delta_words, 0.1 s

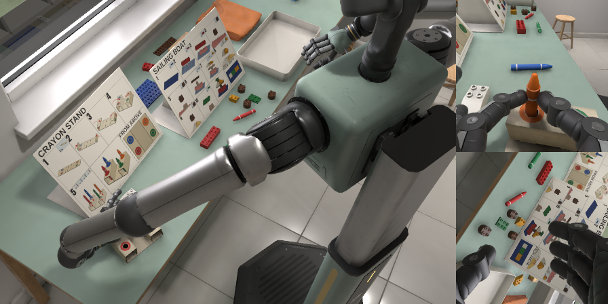R 327 1073 1228, -75 64 -14, -60 -75 -28, 56, tips 0 -48 145, 23 26 146, 0 26 147, -23 27 147. L -244 1254 719, 60 29 75, 78 0 -62, 8, tips 0 14 145, 23 -77 145, 0 -12 147, -23 -78 145. Base. Camera 1336, 3 79 61, 100 -3 0

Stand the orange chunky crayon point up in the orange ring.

R right 0 tipaway 0 close 1i500500499m500500500r500500500 L down 7 tipaway 0 close 8t500494498i500500500m500510496r500499500 B500500500
